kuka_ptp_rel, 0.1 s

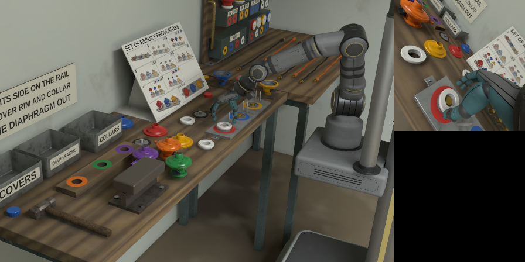R joints 71 -21 94 121 24 23 1, 438 201 51, 0 0 -100, 98 18 0, 57, tips 12 4 105, 20 74 105, 5 73 105. Torso joints 405. Base. Camera -238 1887 850, 38 -82 -42, -90 -44 4

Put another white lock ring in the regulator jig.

PTP_REL {A1 2.28, A2 1.74, A3 3.21, A4 -1.59, A5 -0.37, A6 0.44, A7 -2.72}
GRIP(66.2)
